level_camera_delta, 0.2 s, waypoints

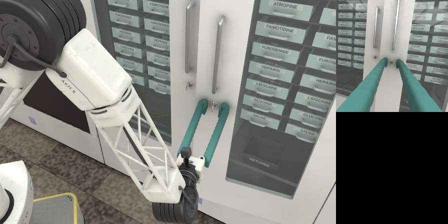R 147 650 812, 34 0 94, 94 0 -34, 45. Camera 1531, -1 63 78, 100 2 0

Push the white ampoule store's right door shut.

R512500535499509499500
